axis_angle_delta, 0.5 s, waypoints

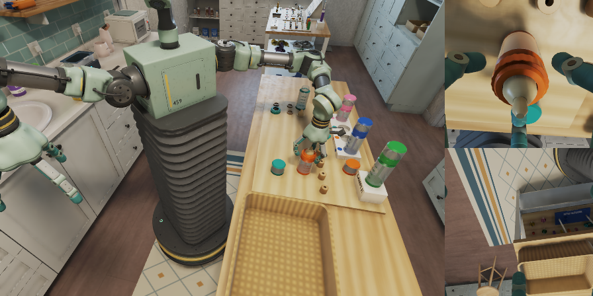R 321 -469 393, 0 0 -100, 0 100 0, 142, tips 0 -82 147, 71 41 147, -71 41 147. L 462 329 115, 0 0 -100, 97 -24 0, 73, tips 0 45 146, 39 -22 146, -39 -22 146. Base. Camera 787 -364 780, -58 45 -68, 61 79 0

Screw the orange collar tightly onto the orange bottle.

right position: 0.0 0.0 0.0; rotation: -0.90 -0.44 -0.02 0.1
left position: 0.0 0.0 0.0; rotation: 0.01 0.18 -0.98 0.1; gripper: 3.8; thumb: 0.0 -1.6 -0.2; index: -1.7 0.9 -0.3; middle: 1.6 0.9 -0.3
base: 0.0 0.0 0.0
